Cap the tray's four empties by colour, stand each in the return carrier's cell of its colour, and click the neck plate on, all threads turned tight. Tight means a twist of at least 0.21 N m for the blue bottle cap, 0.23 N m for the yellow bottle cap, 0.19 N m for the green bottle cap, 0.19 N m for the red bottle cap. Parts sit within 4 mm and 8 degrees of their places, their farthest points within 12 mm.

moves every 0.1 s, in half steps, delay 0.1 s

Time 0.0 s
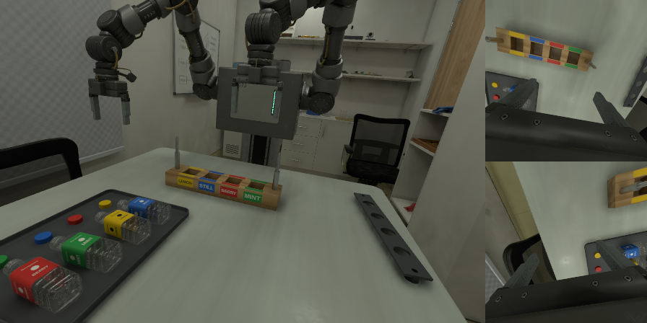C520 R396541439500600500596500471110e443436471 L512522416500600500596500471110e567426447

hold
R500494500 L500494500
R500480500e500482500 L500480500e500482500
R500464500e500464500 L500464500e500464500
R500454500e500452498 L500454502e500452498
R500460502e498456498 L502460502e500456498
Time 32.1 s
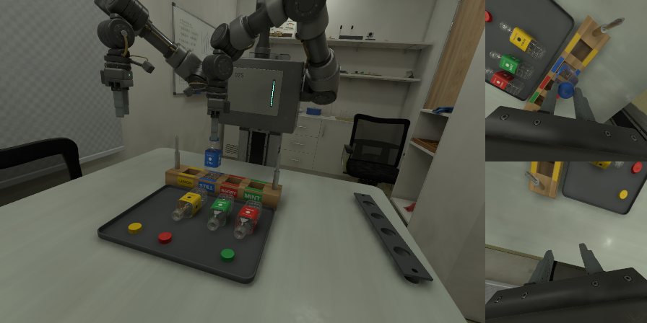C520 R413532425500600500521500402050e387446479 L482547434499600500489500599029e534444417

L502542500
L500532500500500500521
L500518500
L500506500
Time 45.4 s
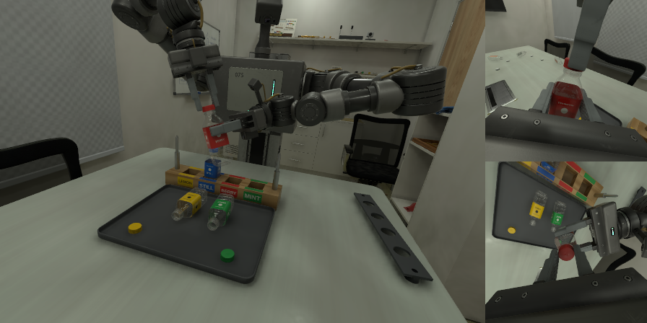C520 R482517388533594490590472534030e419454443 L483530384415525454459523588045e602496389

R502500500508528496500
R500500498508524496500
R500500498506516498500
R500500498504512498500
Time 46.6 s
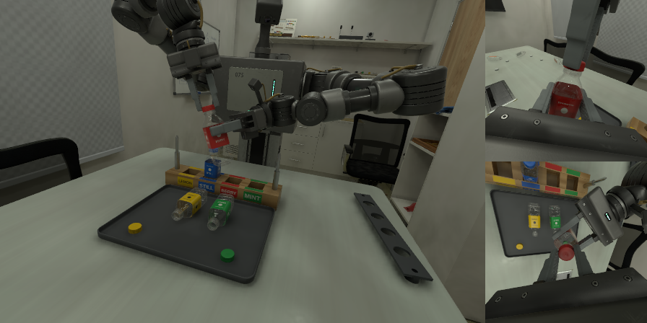C520 R483517388533594490594467503030e419456442 L483530384415525454459523588045e602496389

R500500500502512498500
R500500498504512498500
R500500500500498500500 L500500500500500500500
hold
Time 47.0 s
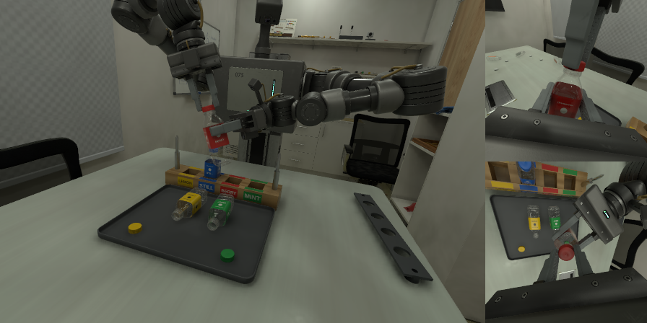C520 R483517388533594490594467498030e419457442 L483530384414525455460523589045e602496389

hold
hold
hold
L500500500500500500525
hold
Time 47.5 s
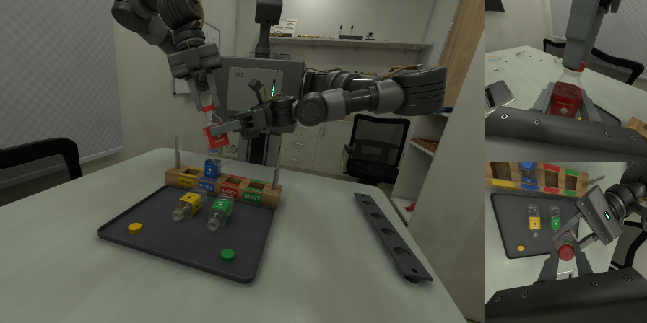C520 R483517388533594490594467501030e419457442 L483530384414525455460523589045e602496389

hold
hold
hold
hold
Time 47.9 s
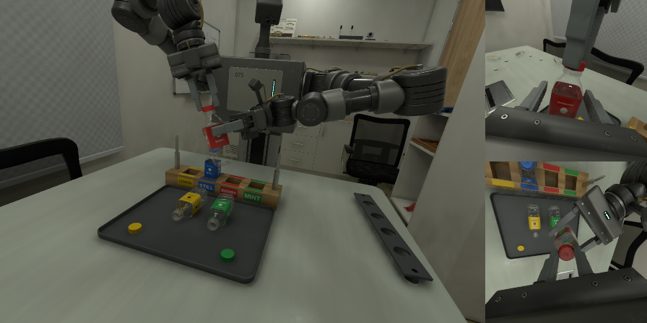C520 R483517388533594490594467501030e419457442 L483530384414525455460523589070e602496389

R498500502 L502498502
R490506504 L512496506
R478512506 L526492514
R468520510498494502500 L548486524502498500500
R466524516496486504500 L564484530506498502480
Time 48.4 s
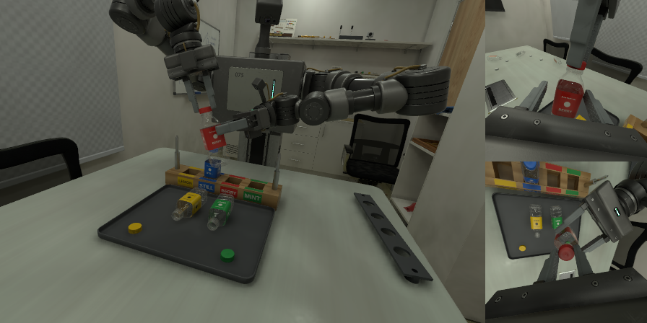C520 R480518389533594490594467501030e417457442 L487529386414525455460523589070e605496389

R482522518492470508500 L564490526520494504500
R502520518490454510500 L550500516538490506500
R516518520486436514500 L528516496560482508500e500408510
R520520522484426514500 L510530480578476510500e474398508
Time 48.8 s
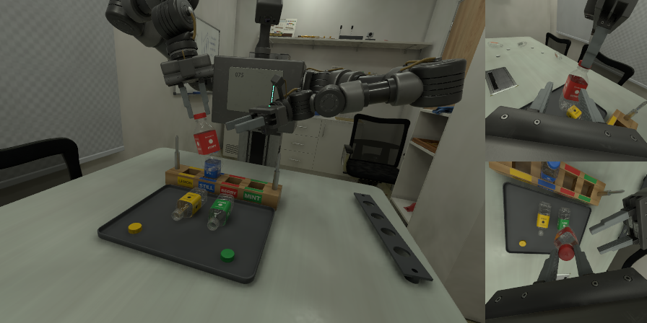C520 R477523392530595492593473524030e414459443 L498528390416530455455506589050e615491393

R522520524482416516500e532476498 L500538470590466511500e458402504
R524522526482410516500e536476496 L500540468596458511500e454418506
R528522528482404518500e540474494 L502540468600448511500e450428504
R530526530484402518500e544478494 L504544466600442511500e450444504
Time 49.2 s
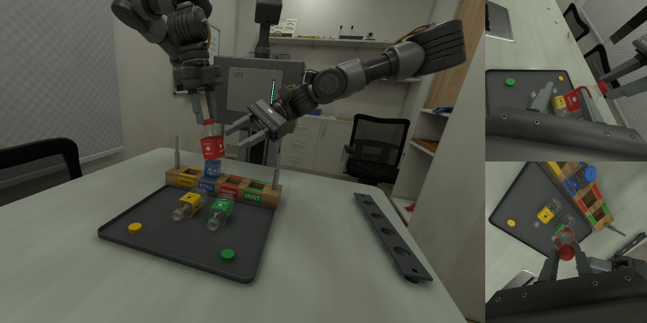C520 R482527397523597495566488574030e419455443 L498535385422549460438453563050e609473394

R530526530486400516500 L502544466598436509500
R528526528488398516500 L502544466594430507500
R528524528490396516500 L502542468590424505500
R528524528492398516500 L502540468586420503500
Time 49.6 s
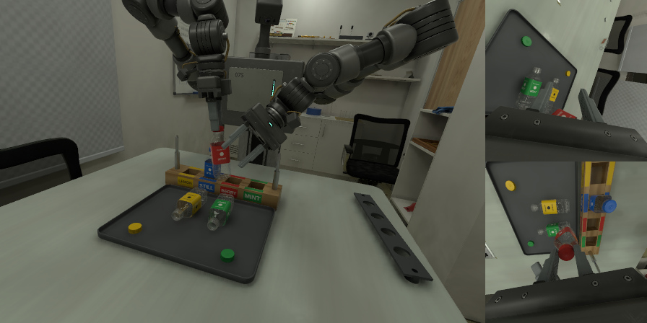C520 R488532403514599499505501600030e428451442 L499544378435569468429430493050e600465394

R528522526494404514500e554478500 L502540468582416501500e444494492
R524522526494412512500e552478502 L502540468576412498500e442500492
R522518524496422510500 L502542468572408494500e440508490
R520516528498436508500 L502540468566404492500e440516490
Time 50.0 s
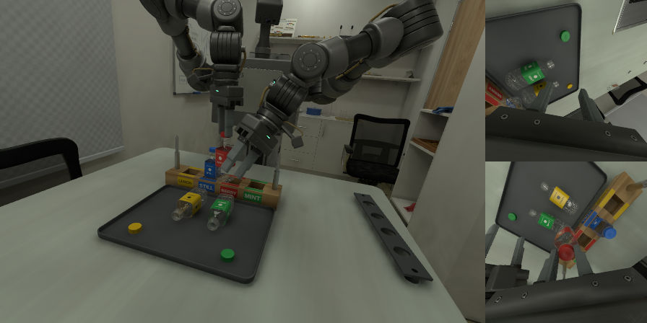C520 R493536408504600500444502583030e439447441 L499552372451584477455453424050e590464393

R520514542500458506500 L504540466560400490500e434522490
R522514560500476504500 L504540466554398486500e430530490
R524510570 L504544464548396484500e424534492
R522508572500496500500 L502548462542398482500
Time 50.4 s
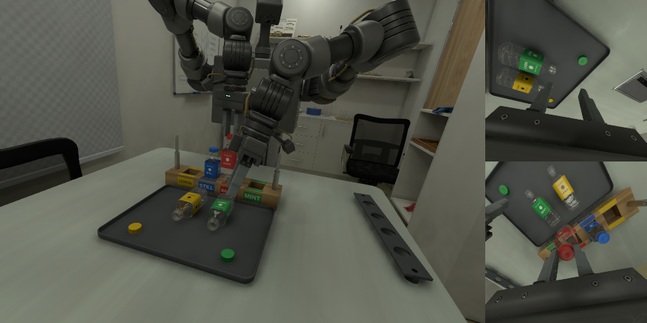C520 R497539417500600500424500565030e444445442 L500560365470594487514491401050e577468391

R516506556 L502552460532404482500
R510506540 L502554458526412482500
R506504520 L502552460520424482500
R504502510 L500548464514434484500
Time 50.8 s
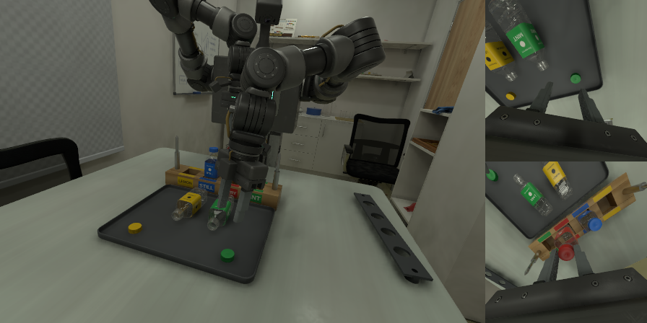C520 R500541427500600500424500565030e444444442 L501570357488599495570505429050e562478390

R502500504 L500536472508448486500
L500528478506460488500
L500518484504474492500
L500512490502484496500
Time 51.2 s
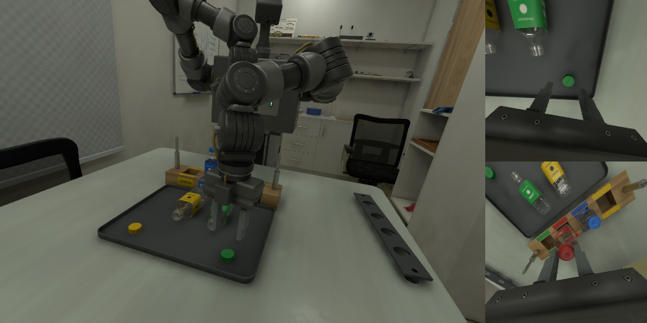C520 R500541428500600500424500565030e445444442 L501577352498600500590502456050e548488392

L502506494500492498500
L502504498500496498500
hold
hold
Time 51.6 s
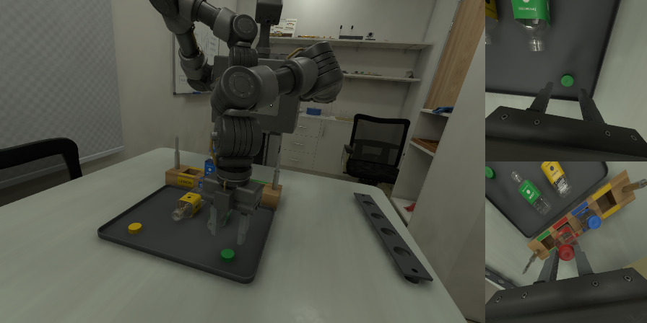C520 R500541428500600500424500565030e445444442 L501578351499600501592501462050e543491393

hold
R504508500500502502500 L500510500
R506518500 L502524500
R504532500500502502500 L504544502498500500500
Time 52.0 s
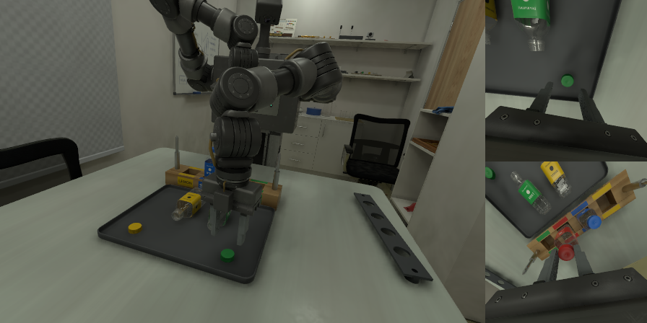C520 R501542428500600500424500565030e445445442 L501579351499600501592501461050e543491393

R502542498 L504554500
R500550498 L502550502e498526498
R500550500 L502536500
R500542502 L502518502
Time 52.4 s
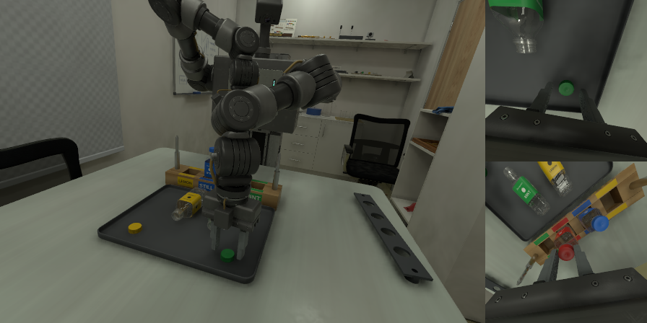C520 R501550427499600500425499566030e447450438 L501589351500600500592500462050e543497393

R500532502500500500520 L500508502500500500460
R500518500 L500500500500500500460
L500500500500500500460
hold
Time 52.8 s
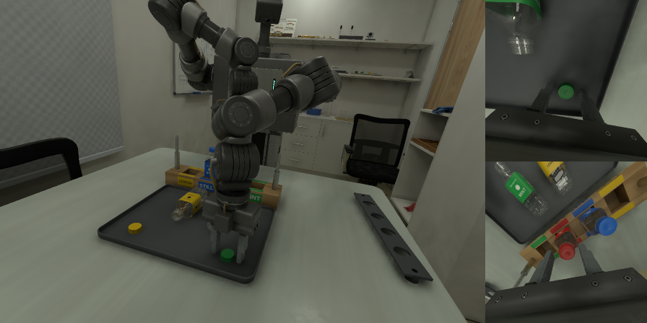C520 R501556428499600501425499566050e448454435 L502590351500600500592500462042e543498393

L500498502500500500466
hold
R500498502 L500496500
R500488502 L500486500
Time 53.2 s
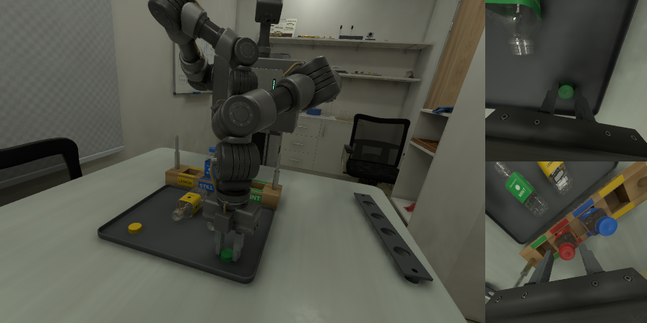C520 R501556428499600500425499566050e448454435 L502590352500600500592500462029e543498393

R500472500 L500470500
R500446498 L500440500
R498432494498498500512e490450534 L500414500
R494448474500490500500 L504388504
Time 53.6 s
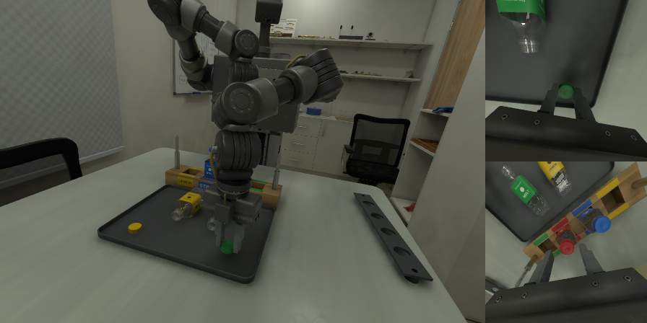C520 R501549427499600500425499566050e448451437 L502583351499600500592500462029e544494393

R490480448500478500500 L510374508502500502500e532412502
R485522420502468500500 L522370514502500506500e554402500
R481554402500462500500 L538378522504500508500
R481572394500460498500 L554386536506500514500
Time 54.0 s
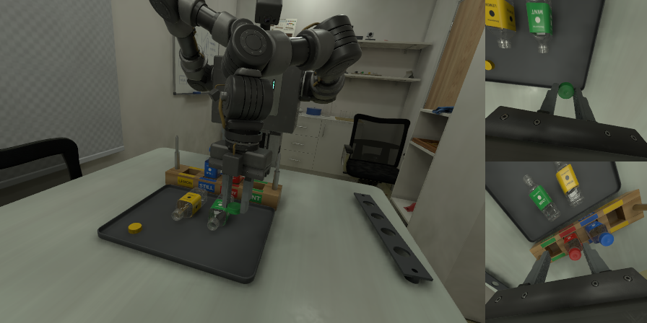C520 R498547416499600501415499553062e447448439 L504559353497600500592503462029e550478393

R481576396498460498500 L566394544508500518500e634420503
R481580402498464500500 L576402552508500520500e646428511
R485582410498470500500 L580408559508502520500e648444519
R487580422498478500500e520584468 L582410561508502522500e650464525
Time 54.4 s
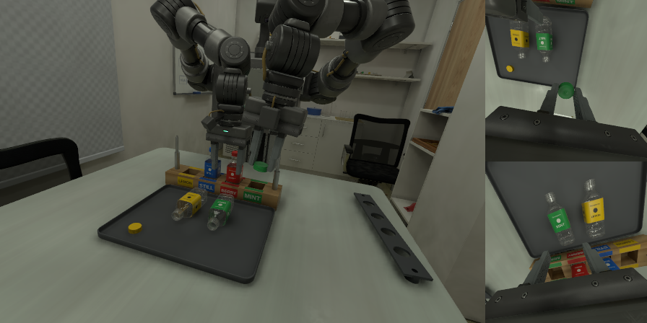C520 R495562396500600501405500530062e451460432 L517538362485599503591515462029e575462393

R488570438498484500500e508586472 L580414557510502522500e640474533
R490552458498490500500e502570480 L572422550510500520500
R494534476498494500500e502546488 L560434542508500516500
R498516488e498526494 L542452530504500510500
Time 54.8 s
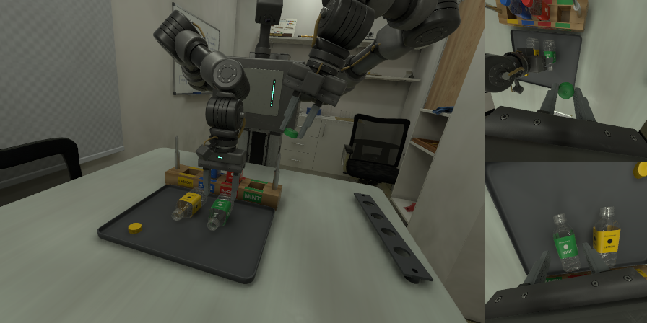C520 R493574385500600501402500520062e454475427 L531522372471595508588529462029e602456399

R500508494e498518496 L526470520504500506500
L512486510502500504500
R498502498500500500500 L504494504
hold
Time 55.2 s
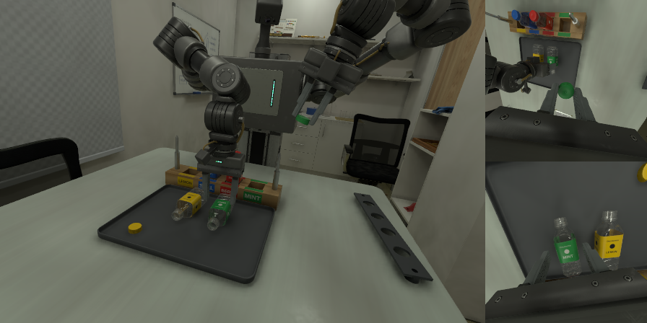C520 R492575384500600500402500520062e454479426 L536517376467594510586534462029e612455403

hold
R500500502 L500498500
hold
L500500500
R500504500
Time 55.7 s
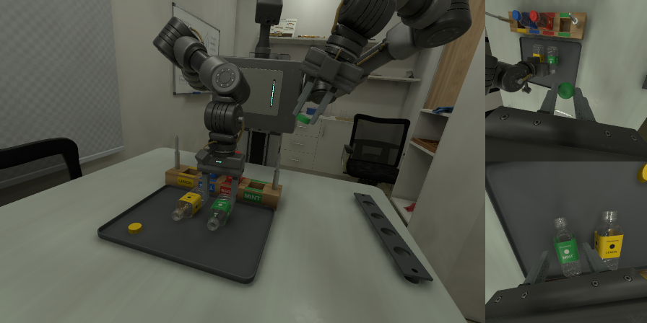C520 R492575384500600500402500519062e454479426 L536516376467594509586534462029e612455403

R500512500
R500524500
R500540502
R500550502
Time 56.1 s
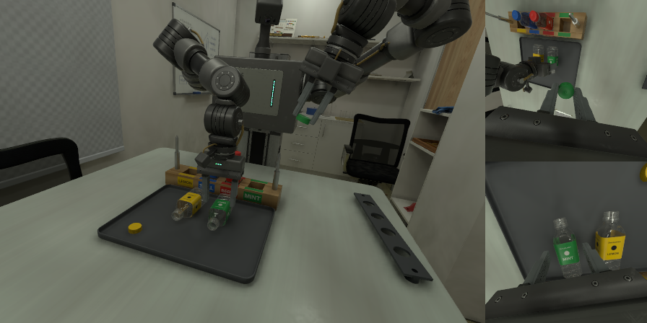C520 R492578384500600500402500519062e454481426 L536516376467594509586534462029e612455403

R502554502
R502546500e500544494
R502536502e500538496
R498522500500500500481e498526498
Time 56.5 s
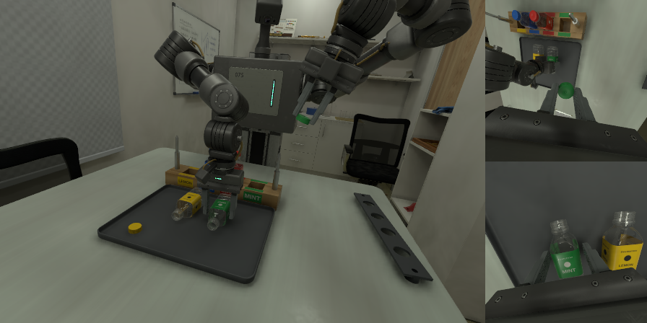C520 R493587384500600500402500519062e455488425 L536516376467594510586534462029e612455403

hold
hold
hold
hold
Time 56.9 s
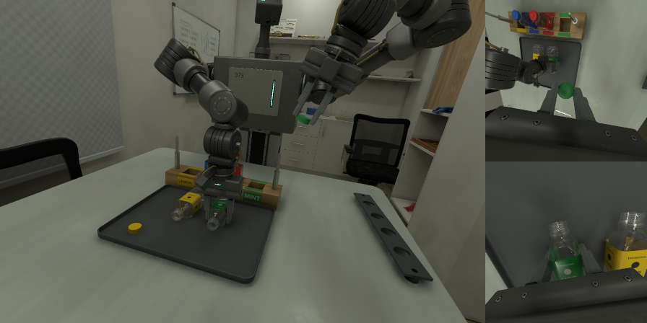C520 R493590384500600500402500519046e455492424 L536516376467594510586534462029e612455403

hold
R500492500
R500480502
R500458502
R500430500
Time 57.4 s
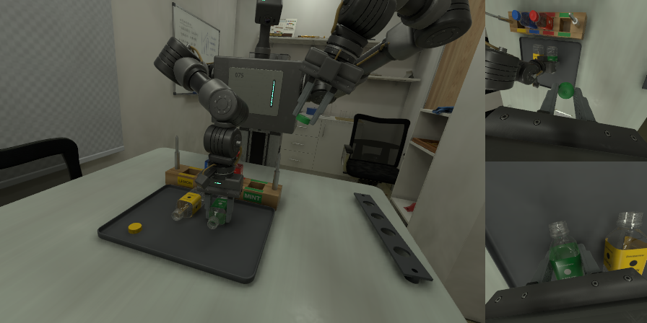C520 R493589384500600500402500519045e455490425 L536516376467594510586534462029e612455403

R498410498494496500500
R494404500482488498500
R486414498466478496500
R480424496450466494500
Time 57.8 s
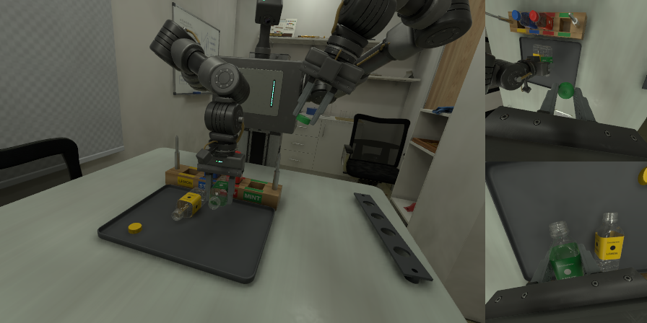C520 R492573384500600495401501516045e450479426 L537517376467594510586534462029e612455403

R476430496440458492500 L492498502
R476428498434454490500 L480496506500502500500
R478424500430454490500 L456494510500504500500
R478424500430454490500e382490549 L426492516498506500500
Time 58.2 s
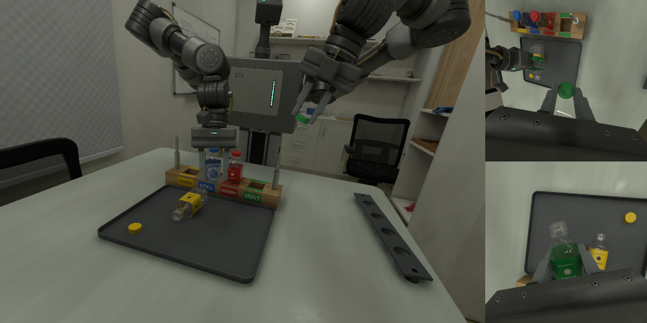C520 R488559383511591460401507488045e430467433 L535516376467594510586534462029e611455403

R480426502432452490500 L398488521498508500500
R480424504432452490500 L378486525496508502500
R480428506436456492500 L368484529496508502500
R480434506442462492500 L364484529496510502500e384480497
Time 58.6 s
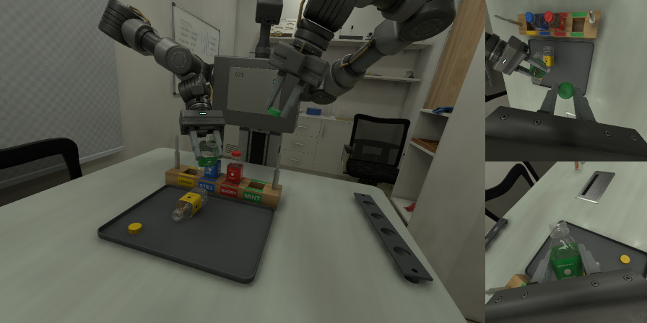C520 R485544384534564431410500456045e405470444 L518514380467594510584534458029e597452400

R484446504452468494500 L372484529498510502500e384478505
R490456504462476494500 L390486525498508502500
R494468502472482496500 L414488519498506502500
R498478502480486496500 L442494512498504502500
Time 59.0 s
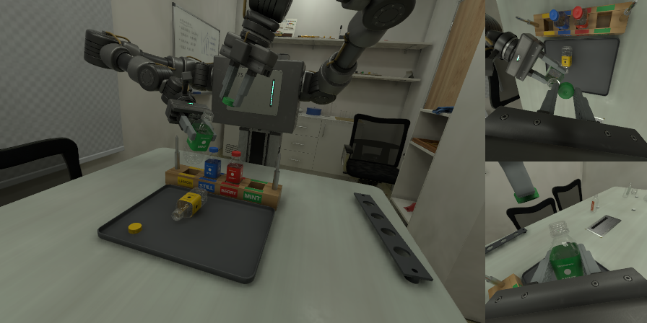C520 R481533385552537423421486440045e385486456 L493511385468594510581533452029e575449400

R500488500488492498500 L468496506
R500494500494496498500 L486498504
L494498502
R502500500
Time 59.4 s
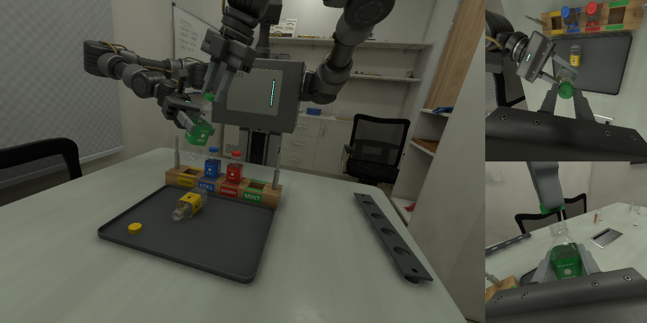C520 R480530385558529423425481437045e381492459 L484510387467594510580533450029e567448401

hold
hold
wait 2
L502502500
L502506500500502500500
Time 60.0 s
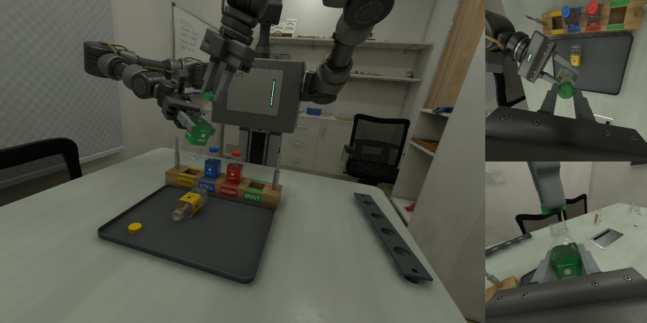C520 R480530385558528424425481436045e381493460 L484510387467594510580534450029e566448401

L500510500
L498512500
L496512500
L496512502
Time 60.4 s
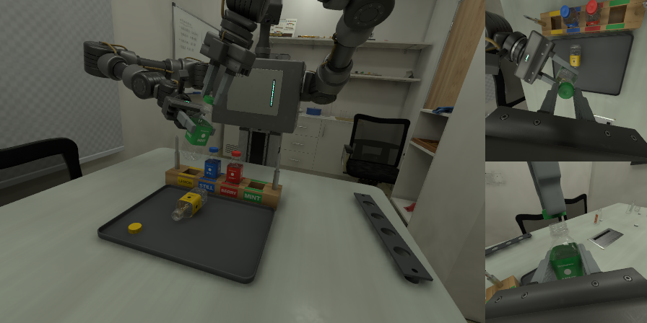C520 R480530385558528424425481436045e381493460 L484512387467594511580534450029e566449401

L496510502
L496510502
L496512502
L496512502
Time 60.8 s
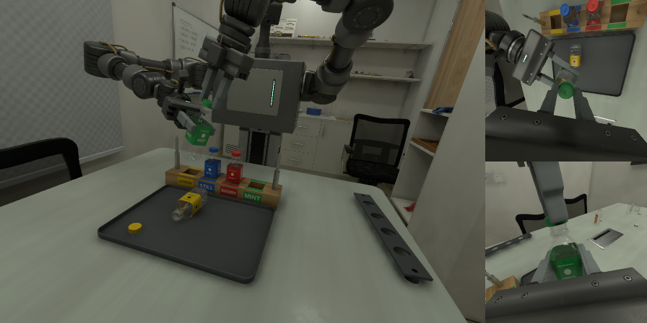C520 R480530385558528424425481436045e381493460 L483514387467594510580533450029e566451400

L498510502
hold
R500498500 L500498500
hold
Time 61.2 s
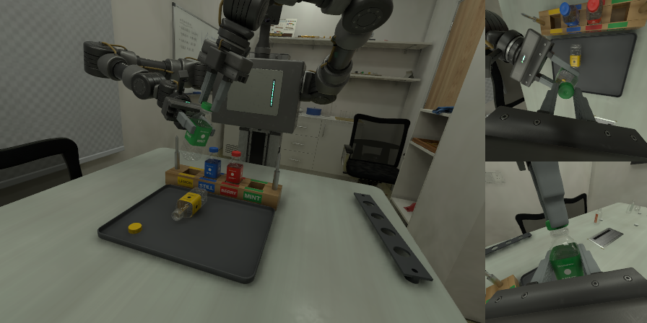C520 R480530385558529424425481436045e381493460 L483515387467594510580533450029e566452399

hold
hold
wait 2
L500500502494520502500
R502500502500498500500 L500502502486544504500
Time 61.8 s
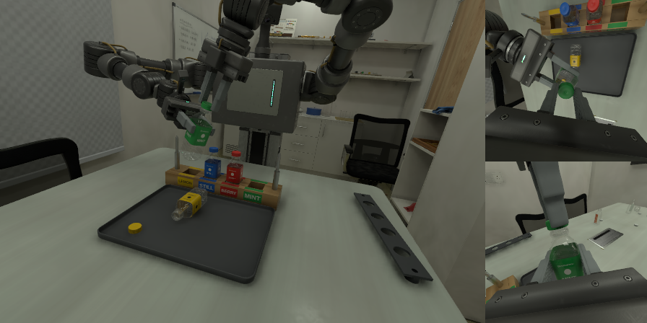C520 R480530385558529424425481436045e381493460 L483515387467594510580533450029e565451399

R502500502502494500500 L500502500474574508500
R502500502502492500500 L500500500468594510500
R502498502504488498500 L500500500464604512500e502474516
R502500502504486498500 L500500500462608512500
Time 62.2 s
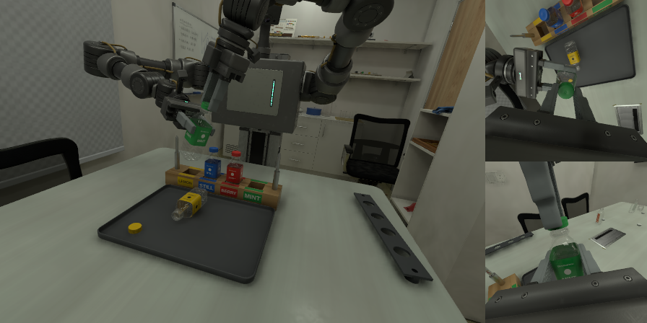C520 R480530385560529426427482434045e381492460 L483515387467594511549526417029e566449401

R502500502504484498500 L500500500462610512500
R502500502506484498500 L500500500462610512500
R502500502506482498500 L500500500462606512500e500472520
R502500502508482498500 L500500500462608512500
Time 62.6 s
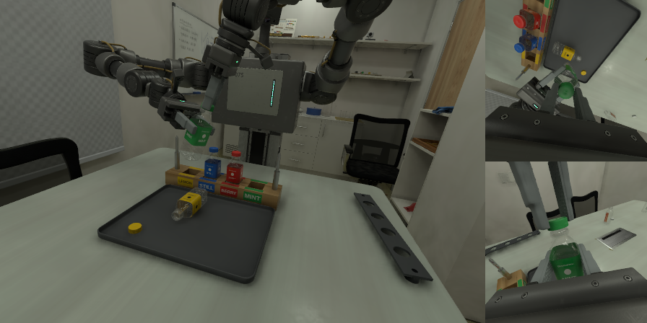C520 R481530386568531433434485427045e380492461 L482516387468594510479503402029e566445404

R504500502508480498500 L500500500462608512500
R502500502508480498500 L500500500462610512500
R502500502508478498500 L500500500462608512500
R502500504508478498500 L500500502462608512500e494476522
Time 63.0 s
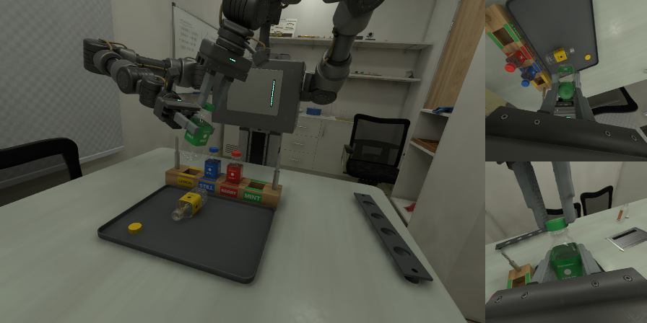C520 R481530386576533444444489418045e380490462 L482516387467594510420478444029e565440407

R502498504508480496500 L500500502462610512500
R502500504508480496500 L500500502464608512500
R502500502508480498500 L500500500464608512500
R502500500508480498500 L500500500464608512500e498492506
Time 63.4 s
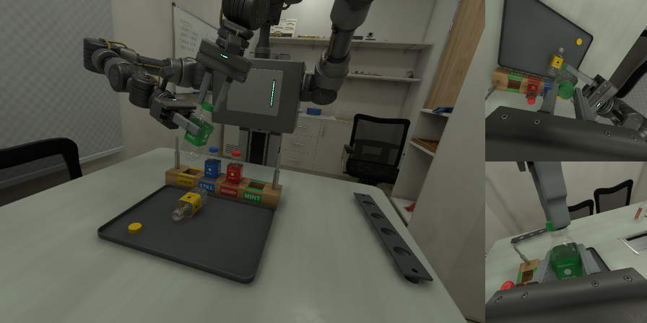C520 R482530387584534458457495410045e380490461 L482516387467594510408466518029e564436411

R502500502508482498500 L500500500462610512500e502498500
R502500502506484498500 L502500502464608512500e504506494
R502500502506486498500 L502502502464610512500
R500498502506486498500 L500500502464610512500e502500500
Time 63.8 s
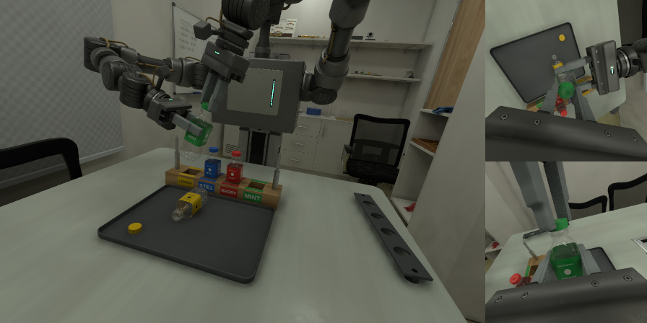C520 R482530387589535471469499405045e382490459 L482516387467594510448473581029e563435412

R500498502506488498500 L500500502464610512500e502502496
R498500502504490498500 L500502502464608512500
R500500500 L502502500464610512500e500502498
R500500500502496498500 L502502500464606512500e502506496
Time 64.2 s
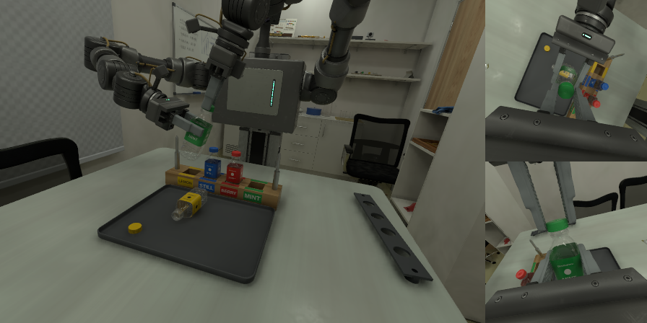C520 R482530388592535480477503403045e384490457 L482516387467594510518496598029e563435412

L502500500468594510500
L502500500474580508500e498500500
L500500502480562506500e500502498
L500500502484550506500
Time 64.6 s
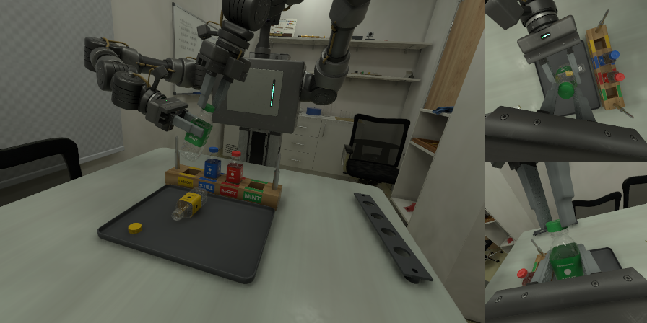C520 R482530388592534482479504402045e384490456 L482516387467594510573518566029e563435412

L500500502486540504500
L502500500488534502500
L500500502490530502500
L500500500490530502500
